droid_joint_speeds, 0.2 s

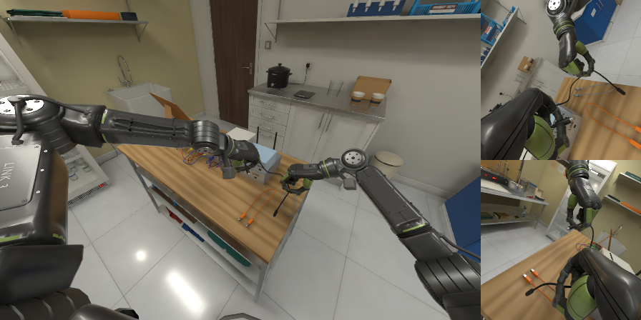R joints 58 26 -47 76 102 -76 -47, 509 -36 181, -16 32 -93, 10 95 31, 0, tips 17 36 107, 20 49 108, 6 46 63, -10 43 55, -22 42 50. L joints 115 47 -117 115 69 -36 26, 513 114 249, 28 5 -96, -61 78 -13, 0, tips 17 -36 106, 19 -54 108, 7 -45 62, -10 -42 56, -22 -42 51. Torso joints 468. Base. Head 16 39. Camera 107 23 628, 75 21 -63, 27 -96 0

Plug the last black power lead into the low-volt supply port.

[-0.04, -0.33, -0.01, -0.46, -0.02, 0.12, -0.34, 0.99, 0.000, 0.000, 0.000, 0.000, 0.000, 0.000, 0.000, 0.000, 0.000, 0.000, 0.000, 0.000, 0.000, 0.000, 0.000, 0.12, 0.03, 0.08, -0.27, 1.03, 0.01, -0.72, 1.00, 0.000, 0.000, 0.000, 0.000, 0.000, 0.000, 0.000, 0.000, 0.000, 0.000, 0.000, 0.000, 0.000, 0.000, 0.000, 0.000, 0.000, 0.000, 0.00, 0.00, 0.00]
